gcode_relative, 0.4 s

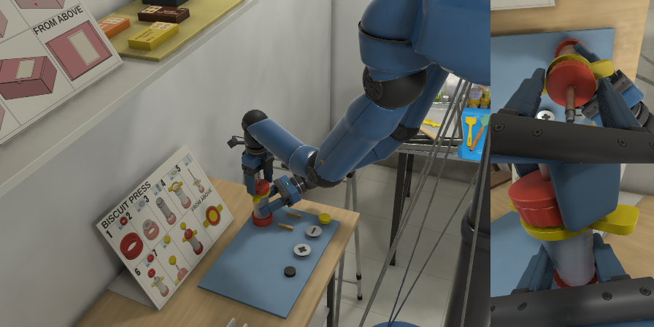R 542 -1 73, 59 74 -31, 78 -63 0, 50. L 542 -4 156, 0 0 -100, -18 -98 0, 69. Base. Camera -199 1106 1165, 48 -67 -57, -84 -53 -8

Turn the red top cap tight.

T1 G91 G1 X0.0 Y0.0 Z0.0 A0.0 B0.0 C0.0 S39.9
T2 G91 G1 X0.1 Y0.4 Z-0.4 A0.0 B0.0 C43.8 S69.4
